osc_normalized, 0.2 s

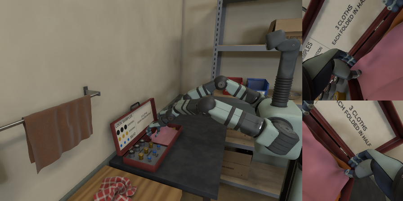R 707 -118 65, 14 1 -99, 99 2 14, 18, tips 13 24 105, 18 55 105, 3 54 105, -10 55 102. L 694 65 57, 15 1 -99, -99 -1 -15, 24, tips 12 -21 105, 17 -58 105, 4 -58 105, -11 -58 103. Base. Camera 252 991 616, 42 -86 -30, -90 -43 -2

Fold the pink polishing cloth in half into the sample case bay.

[-0.053, 0.006, 0.066, -0.002, 0.029, 0.013, 0.57, 0.000, 0.000, 0.000, 0.000, 0.000, 0.000, 0.000, 0.000, 0.000, 0.000, 0.000, 0.000, -0.017, 0.002, 0.081, 0.005, 0.016, -0.001, 0.40, 0.000, 0.000, 0.000, 0.000, 0.000, 0.000, 0.000, 0.000, 0.000, 0.000, 0.000, 0.000, 0.000, 0.000, 0.000]
